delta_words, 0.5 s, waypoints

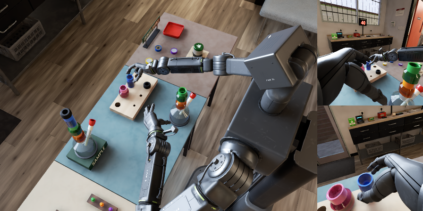R -148 1154 885, -67 64 -39, -50 0 86, 53, tips 12 6 104, 20 72 105, 5 72 105, -8 34 55, -18 33 50. L 4 995 567, 39 64 66, 70 26 -67, 81, tips 13 10 103, 18 -89 104, 3 -90 105, -11 -90 102, -24 -88 86. Base. Camera 1257, 0 85 52, 100 0 0

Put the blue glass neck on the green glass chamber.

R left 4 down 7 near 2 tipaway 0 close 1t500501500i500499500m501499500r500500500l500500500 L right 1 away 1 ccw 1 B500501500
